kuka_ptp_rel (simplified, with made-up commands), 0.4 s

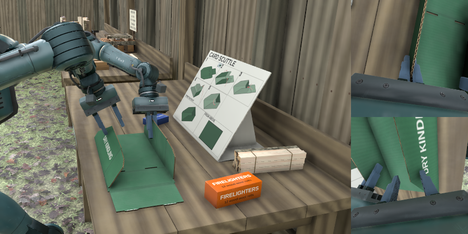R joints 112 -5 -107 97 -94 69 3, 406 118 74, 38 7 -92, -90 -18 -39, 46. L joints 98 41 -109 87 -60 55 -44, 531 125 41, 6 -51 -86, -98 -19 4, 2. Torso joints 259. Base. Camera 465 -937 474, 12 94 -33, 99 -12 3

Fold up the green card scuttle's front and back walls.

R: PTP_REL {A1 0.68, A2 1.93, A3 1.76, A4 2.29, A5 3.04, A6 1.35, A7 -1.81}
R: GRIP(45.7)
L: PTP_REL {A1 0.04, A2 -0.01, A3 -0.02, A4 0.05, A5 -0.03, A6 -0.02, A7 0.06}
L: GRIP(0.0)
